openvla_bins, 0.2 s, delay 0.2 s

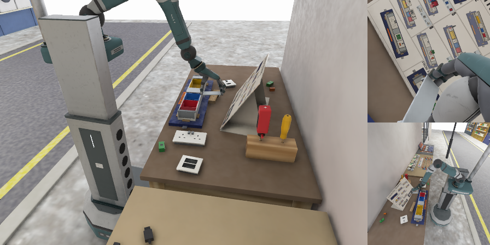R 145 -155 1274, 4 90 44, 100 -2 -5, 89, tips 15 -4 124, 24 101 126, 6 99 125. Base. Camera 688, -3 -84 -54

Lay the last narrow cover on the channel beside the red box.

97 145 121 127 137 134 198 128 128 128 128 128 128 128 128 128 128 128 128
